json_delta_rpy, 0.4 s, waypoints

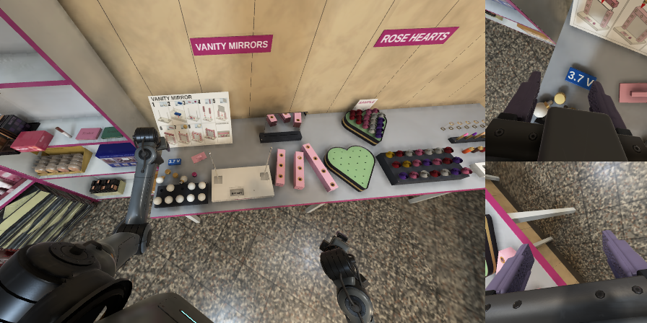R 409 -269 120, 43 -27 -86, -89 5 -46, 94. L 405 618 150, 14 37 -92, 72 -68 -16, 68. Base. Head 29 61. Camera 217 32 836, 42 24 -87, 49 -87 0

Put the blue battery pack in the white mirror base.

{"right": {"position": {"x": 0.3, "y": 0.2, "z": 0.0}}, "left": {"position": {"x": 4.3, "y": -10.3, "z": -18.0}, "rotation": {"roll": -14.2, "pitch": -2.8, "yaw": 37.9}}}
